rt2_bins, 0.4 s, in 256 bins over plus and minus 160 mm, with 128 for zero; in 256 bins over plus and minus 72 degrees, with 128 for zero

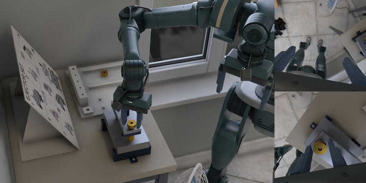R 416 -347 145, 0 1 -100, 21 -98 -1, 37. L 385 -35 389, 0 0 -100, 0 -100 0, 110. Base. Camera 1318 185 1171, -66 -38 -65, -53 85 4

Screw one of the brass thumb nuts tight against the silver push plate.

0 128 128 128 128 128 131 255 128 128 128 128 128 128 0 128 128 128
